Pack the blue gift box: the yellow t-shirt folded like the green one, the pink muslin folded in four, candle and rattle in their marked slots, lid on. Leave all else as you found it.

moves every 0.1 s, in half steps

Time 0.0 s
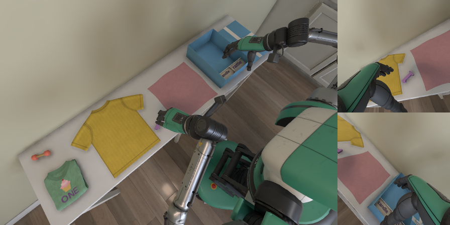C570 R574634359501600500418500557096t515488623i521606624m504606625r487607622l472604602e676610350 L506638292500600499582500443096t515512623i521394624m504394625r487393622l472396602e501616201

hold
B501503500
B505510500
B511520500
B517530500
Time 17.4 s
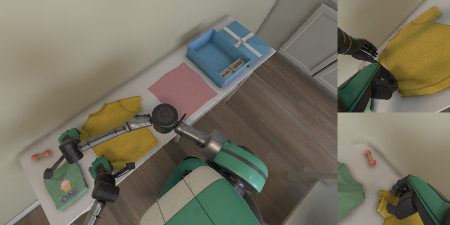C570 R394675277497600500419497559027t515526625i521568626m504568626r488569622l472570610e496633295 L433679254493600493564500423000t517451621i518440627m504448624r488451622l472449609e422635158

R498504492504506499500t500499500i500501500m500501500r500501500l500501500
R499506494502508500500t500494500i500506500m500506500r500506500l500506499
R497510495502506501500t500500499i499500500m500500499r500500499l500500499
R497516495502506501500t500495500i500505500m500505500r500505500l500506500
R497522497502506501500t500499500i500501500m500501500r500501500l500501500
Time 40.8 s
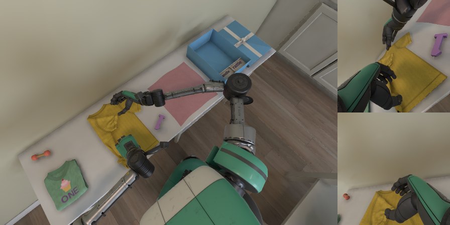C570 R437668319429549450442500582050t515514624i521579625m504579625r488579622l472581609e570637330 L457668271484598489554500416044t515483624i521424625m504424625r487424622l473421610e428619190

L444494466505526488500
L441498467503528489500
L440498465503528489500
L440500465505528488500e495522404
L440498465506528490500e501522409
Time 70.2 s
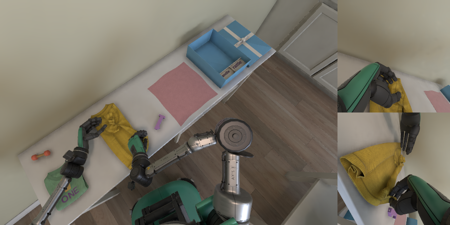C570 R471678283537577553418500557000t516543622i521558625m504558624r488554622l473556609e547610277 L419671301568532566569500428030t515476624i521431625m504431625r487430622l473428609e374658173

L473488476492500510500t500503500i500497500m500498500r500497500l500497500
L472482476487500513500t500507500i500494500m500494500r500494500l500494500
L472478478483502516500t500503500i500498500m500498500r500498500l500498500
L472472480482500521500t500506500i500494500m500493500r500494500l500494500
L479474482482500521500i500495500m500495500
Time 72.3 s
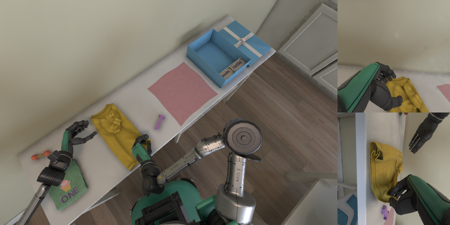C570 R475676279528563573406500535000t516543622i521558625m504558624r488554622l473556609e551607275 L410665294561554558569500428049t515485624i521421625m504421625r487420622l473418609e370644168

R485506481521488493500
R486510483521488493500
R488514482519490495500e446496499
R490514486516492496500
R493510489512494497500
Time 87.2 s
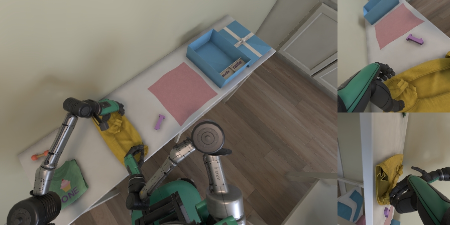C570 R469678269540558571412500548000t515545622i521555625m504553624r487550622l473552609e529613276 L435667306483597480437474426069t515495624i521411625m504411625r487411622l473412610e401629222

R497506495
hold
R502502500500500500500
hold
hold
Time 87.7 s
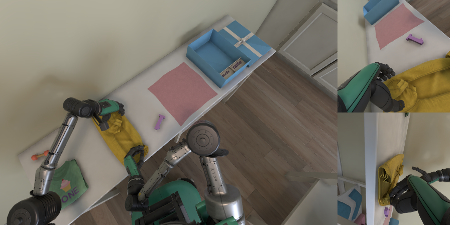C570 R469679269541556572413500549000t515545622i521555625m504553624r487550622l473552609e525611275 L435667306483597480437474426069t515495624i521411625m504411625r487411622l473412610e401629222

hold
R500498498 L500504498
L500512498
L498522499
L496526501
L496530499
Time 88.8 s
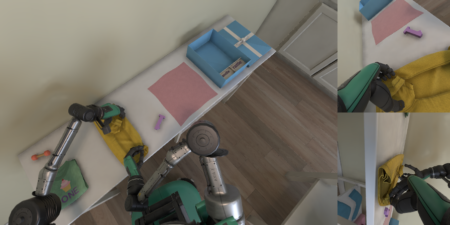C570 R468678269541556572413500549000t515545622i521555625m504553624r487550622l473552609e525612275 L433677305483597480437474427069t515495624i521411625m504411625r487411622l473412610e398634220

L477502481
L477498481
L475498481
L477498483
L482498486
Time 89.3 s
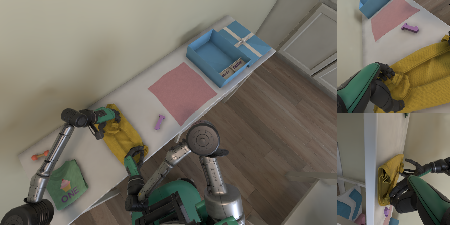C570 R468678269541556572413500549000t515545622i521555625m504553624r487550622l473552609e525612275 L427677300483597480437474426069t515495624i521411625m504411625r487411622l473412610e393634216

L487496489
L494498493
L497498497
hold
hold
hold
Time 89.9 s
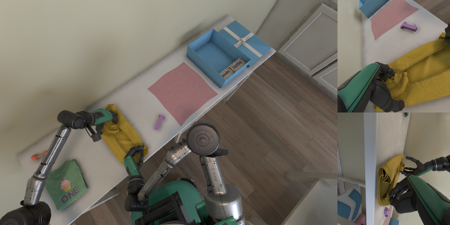C570 R468678269541556572413500549000t515545622i521555625m504553624r487550622l473552609e525612275 L425677299483597480437474426069t515495624i521411625m504411625r487411622l473412610e391634214

L493498498
L486496493
L479494489
L474492486
L470492487
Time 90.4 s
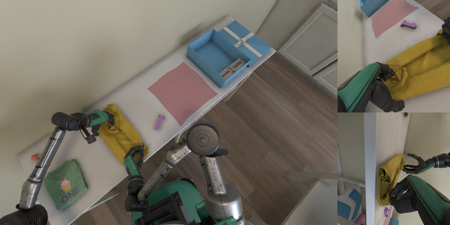C570 R468678269541556572413500549000t515545622i521555625m504553624r487550622l473552609e525612275 L420676297483597480437474426069t515495624i521411625m504411625r487411622l473412610e389634212

L468494487
L470496487
L470498485
L470498485e485494481
L468496485
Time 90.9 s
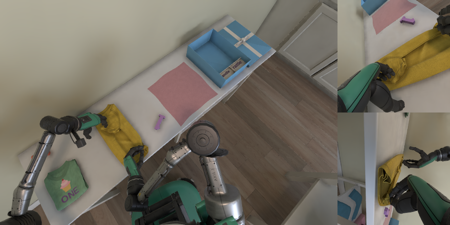C570 R468678269541556572413500549000t515545622i521555625m504553624r487550622l473552609e525612275 L413675293483597480437474426069t515495624i521411625m504411625r487411622l473412610e385635207

L468494485502502500500
L470494485503502497500
L470494485503500497500
L471490484503498497500t500499500r500501500l499498499
L477482483505494497500t500494500i500503500m500501500
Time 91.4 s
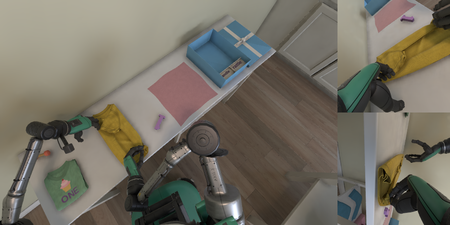C570 R468678269541556572413500549000t515545622i521555625m504553624r487550622l473552609e525612275 L405673289485597483437478426069t515495624i521411625m504411625r487411622l473413610e381635202

L484476483507488494500t500497500i500502500m500502500r500502500l499499499
L488470484509484494500t500497500r500503500l499499499
L490470486509484494500t500493500i500504500m500503500r500503500l499499499
L493474487507488494500t500499500i500501500m501500500
L496482491503490497500t500495500i500503500m500502500
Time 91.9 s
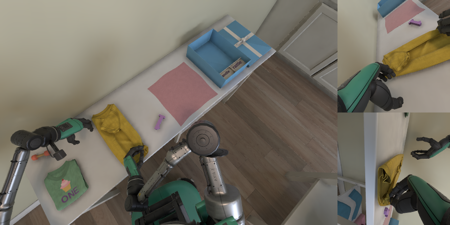C570 R468678269541556572413500549000t515545622i521555625m504553624r487550622l473552609e525612275 L403667286492599488445486418059t515488624i521415625m504413625r487414622l473416611e377634194

Lt500503500i500501500m500502500r500501500
L500496498
Lt500503500
hold
hold
R499502494497504503500e493494496
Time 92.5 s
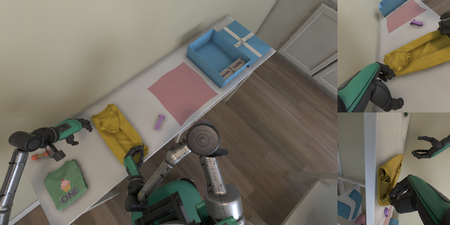C570 R468678269541556572413500549000t515545622i521555625m504553624r487550622l473552609e525612275 L403666286492599488447486417060t515490624i521416625m504415625r487415622l473416611e376634193

R498506490493508504500e486490493
R497506486489510507500t501501500i500497499m500501500r500502500l499502500e492484492
R499506486486510510500t501495502i500501500m500503501r500506500l499506500e501480494
R499502486482510512500t500487502i500507500m500508501r500507500l500507500e509476494
R499500486479510515500t500491502i500504501m500504501r500506500l500506500e515474492
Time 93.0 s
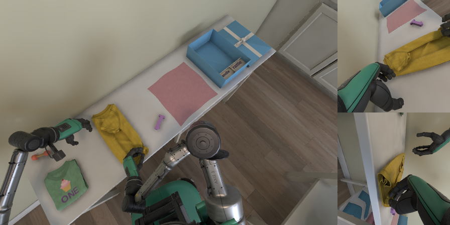C570 R468680265542567561418500557006t515537624i521558625m504559625r487556622l472558609e524608273 L403667286492599488447486417060t515490624i521416625m504415625r487415622l473416611e377634193

R499498486477510516500t500490501i500508500m500507500r500508500l501508500
R499496486478510518500t500497500i500502500m500502500r500505500l500505500
R498494484474510519500t500492500i500507500m500507500r500508500l500508500
R499488488474510521500t500498500i500502500m500502500r500503500l500502500
R499478496473510523500t500493500i500506500m500506500r500507500l500506500
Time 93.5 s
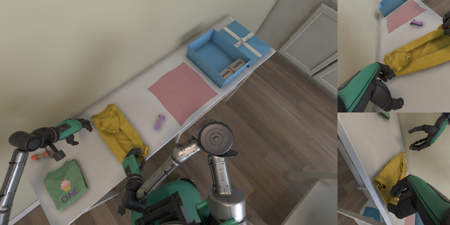C570 R467679261534584542423500564021t515529624i521565625m504565625r487565622l472567609e532608275 L403667286492599488447486417060t515490624i521416625m504415625r487415622l473416611e377634193

R501468504473510523500t500498500i500502500m500502500r500502500l500502500
R503458520473510523500t500493500i500507500m500507500r500507500l500507500
R509456535475510523500t500498500i500502500m500502500r500502500l500502500e591508503
R514458550475510525500t500493500i500507500m500506500r500506500l500507500
R519464553477508524500t500494500i500506500m500506500r500506500l500506500
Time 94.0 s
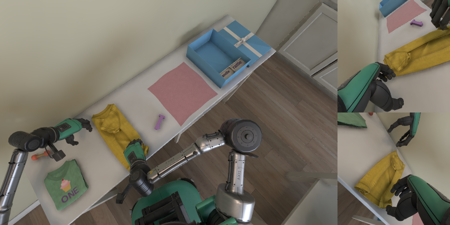C570 R468670268518597518429500570036t515521624i521573625m504572625r487573622l472575609e553611276 L403666286492599488447486417060t515490624i521416625m504415625r487415622l473416611e377633193

R515478536485506516500t500494500
R506492515
hold
hold
hold
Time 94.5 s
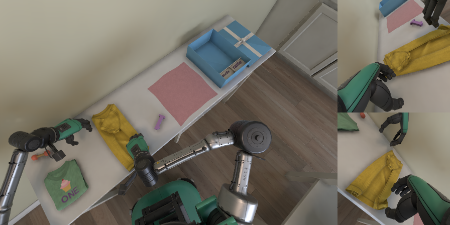C570 R469668271514598514430500571044t515517624i521576625m504576625r487577622l472578609e561614276 L403667286492599488447486417060t515490624i521416625m504415625r487415622l473416611e377633193

hold
hold
hold
R502500500
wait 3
R500498498 L500498500
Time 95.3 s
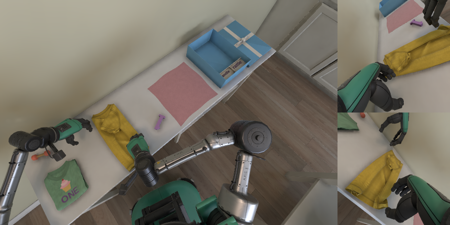C570 R469668271514598514430500571044t515517624i521576625m504576625r487577622l472578609e561614276 L403666286492599488447486417060t515490624i521416625m504415625r487415622l473416611e377633193

R500486498e499514504 L501484498502500500500e502506501
R501468498e499524506 L501466498e509508504
R501452498e499524504 L501448498e518500506
R503442497502500500500e498516499 L501438498e525490510
R501448498e498504492 L503446497500500500500e524482506
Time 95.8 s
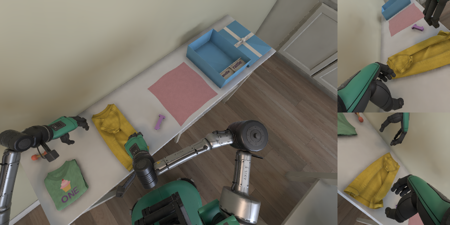C570 R469659271514598514430499571044t515517624i521576625m504576625r487577622l472578609e561618276 L403657285492599490447487417060t515490624i521416625m504415625r487415622l473416611e380633195

R500456500e500496490 L501456498e524476505
R500460500e499492488 L500462500e523472503
R500460500e499494486 L499460502e524472505
R500462500e499496486 L500464500e526474504
R500468500e498502484 L500470500e528478504
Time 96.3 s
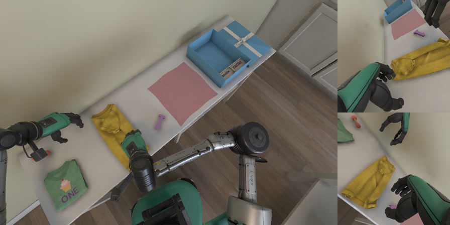C570 R470648271514598514430499571044t515517624i521576625m504576625r487577622l472578609e560616273 L403646285492599489447487417060t515490624i521416625m504415625r487415622l473416611e386627196

R500478502498500500500e498512482 L500480502e528484504
R500496502498500499500e495528489 L499498502498500499500e522500507
Re493524496 Le512508505
hold
hold
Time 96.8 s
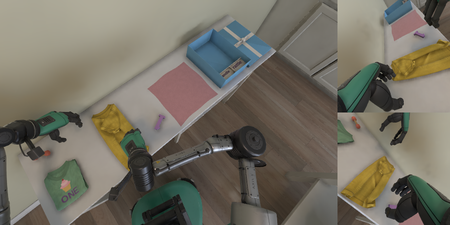C570 R469646271514598513430501571044t515517624i521576625m504576625r487577622l472578609e559620271 L403645286493599488446486417060t515490624i521416625m504415625r487415622l473416611e390626197

hold
hold
R500498498 B502496505
B508485519
B516470537
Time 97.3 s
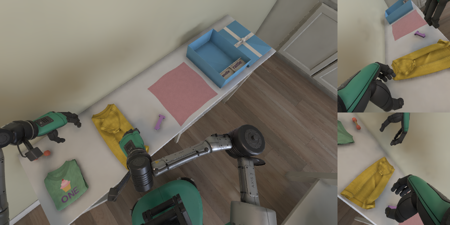C570 R468646271514598514429500570044t515517624i521576625m504576625r487577622l472578609e559620274 L401644285493599489448487416060t515490624i521416625m504415625r487415622l473416611e391626196

B523457553
B527451561
B528450562
B525456556
B519466544
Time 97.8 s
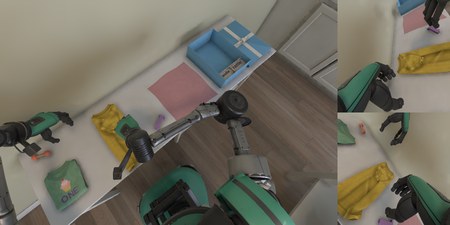C570 R463646285511598516416500555044t515517624i521576625m504576625r487577622l472578609e550620304 L395644286495599487465486407060t515490624i521416625m504415625r487415622l473416611e401626195

B511480526
hold
hold
hold
hold
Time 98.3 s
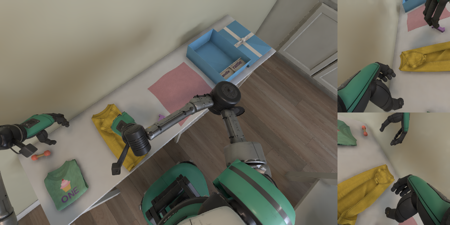C570 R460646287510598517414500551044t515517624i521576625m504576625r487577622l472578609e547620310 L392644284496599487470487406060t515490624i521416625m504415625r487415622l473416611e403626195

hold
hold
hold
hold
R495504512499494502500t500501500m500499500r500499500 L505506505504504499500t500499500r500501500l499495498
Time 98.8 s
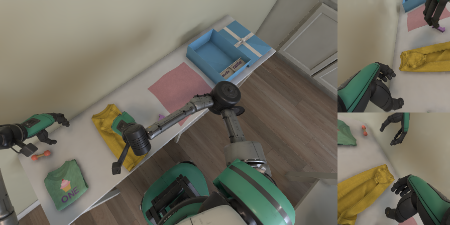C570 R460646287510598517414500551044t515517624i521576625m504576625r487577622l472578609e547620310 L392644284496599487470486406060t515490624i521416625m504415625r487415622l473416611e403626195

R486512528496488507500r500498500l500499500 L509514512507508496500t500495500i500503500m500501500r500504500l499501498
R480520546493480512500t501505500i500497500 L515524521511514495500t500497500i500502500m500502500r500502500l499496499
R474524556491476514500t500502500i500498500m500498500r500498500l500498500 L519528526515516492500t500498500m500501500r500505500l500501499
R471526560489474515500t500503500i500498500 L521530528517518492500t500494500i500503500m500503500l500504499
R471526560490472517500t500501500i500498500m500498500r500498500l500498500 L521530528518518491500t500496500i500505500m500505500r500504500l500503499
